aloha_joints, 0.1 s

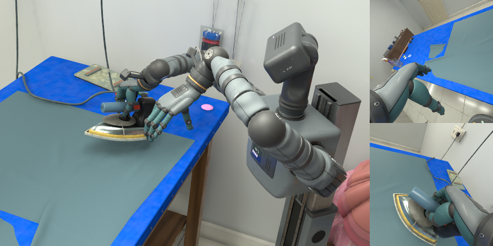R joints 116 89 -99 123 59 -106 108, 376 -428 139, 21 3 -98, 17 -98 1, 7, tips 16 34 123, 22 59 125, 5 55 123, -13 55 121, -29 63 109. L joints 131 7 -82 93 94 -98 88, 375 -76 290, 0 0 -100, -100 0 0, 96, tips 15 12 123, 21 -106 124, 4 -106 125, -13 -107 122, -28 -104 102. Torso joints 678. Camera 893 1024 1067, -39 -76 -53, -91 40 9
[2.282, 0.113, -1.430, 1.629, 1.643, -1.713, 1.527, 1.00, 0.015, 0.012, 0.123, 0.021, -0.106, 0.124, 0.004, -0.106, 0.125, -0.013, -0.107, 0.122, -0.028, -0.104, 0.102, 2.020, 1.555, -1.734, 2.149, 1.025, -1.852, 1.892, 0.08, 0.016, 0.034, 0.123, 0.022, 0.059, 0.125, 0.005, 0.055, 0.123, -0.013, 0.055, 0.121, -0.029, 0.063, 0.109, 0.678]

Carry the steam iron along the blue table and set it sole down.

[2.280, 0.118, -1.431, 1.634, 1.642, -1.712, 1.528, 1.00, 0.015, 0.012, 0.123, 0.021, -0.106, 0.124, 0.004, -0.106, 0.125, -0.013, -0.107, 0.122, -0.028, -0.104, 0.102, 2.001, 1.674, -1.726, 2.193, 0.988, -1.809, 1.814, 0.00, 0.019, 0.061, 0.111, 0.020, 0.043, 0.118, 0.005, 0.052, 0.122, -0.012, 0.053, 0.120, -0.027, 0.059, 0.109, 0.679]
